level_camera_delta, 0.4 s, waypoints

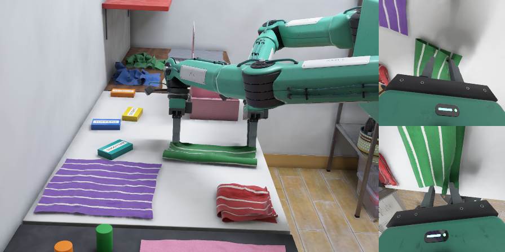R 212 534 1193, -2 90 -43, 2 43 90, 36. L -17 533 1209, 0 96 -29, 2 29 96, 36. Base. Camera 570, 2 38 93, 100 -4 0

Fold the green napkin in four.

R501492510501499499504 L500489507500500500504 B500500500
